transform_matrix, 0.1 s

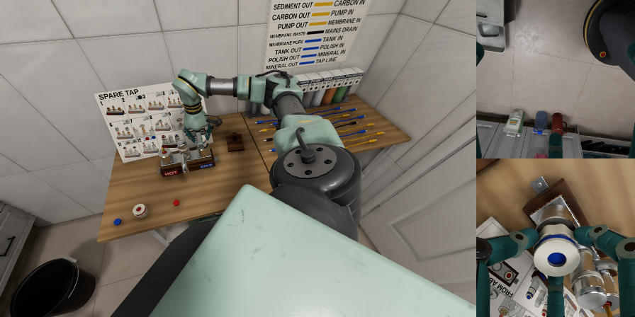R 471 -420 132, -1 1 -100, 26 97 0, 40, tips 0 -28 146, 25 14 146, -24 14 146. L 344 385 338, 0 0 -100, 0 -100 0, 142, tips 0 82 147, 71 -41 147, -71 -41 147. Base. Head -57 50. Camera 66 -64 650, 34 -54 -77, -84 -54 0
right matrix: -0.966 0.259 -0.015 0.471 0.259 0.966 0.006 -0.420 0.016 0.002 -1.000 0.132; gripper: 0.040; thumb: 0.000 -0.028 0.146; index: 0.025 0.014 0.146; middle: -0.024 0.014 0.146
left matrix: 1.000 0.000 -0.001 0.344 0.000 -1.000 0.000 0.385 -0.001 0.000 -1.000 0.338; gripper: 0.142; thumb: 0.000 0.082 0.147; index: 0.071 -0.041 0.147; middle: -0.071 -0.041 0.147
base: 0.000 0.000 0.000
head: -1.002 0.881

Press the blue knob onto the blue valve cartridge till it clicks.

right matrix: -0.966 0.259 -0.017 0.471 0.259 0.966 0.006 -0.420 0.018 0.001 -1.000 0.131; gripper: 0.045; thumb: 0.000 -0.031 0.145; index: 0.028 0.016 0.146; middle: -0.026 0.015 0.146
left matrix: 1.000 0.000 -0.002 0.344 0.000 -1.000 -0.001 0.385 -0.002 0.001 -1.000 0.337
